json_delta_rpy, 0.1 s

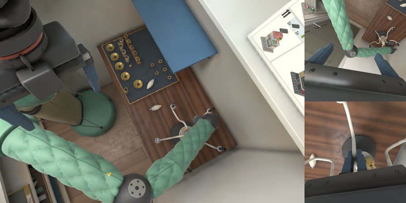R 916 -329 185, 4 4 -100, 65 -76 0, 10. L 463 -316 933, -6 -28 -96, 83 51 -20, 110. Base. Camera 601 -400 1215, 5 24 -97, 99 -11 2

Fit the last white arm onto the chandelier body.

{"right": {"grip": 0.00}, "left": {"position": {"x": 0.1, "y": 0.4, "z": 0.1}}}
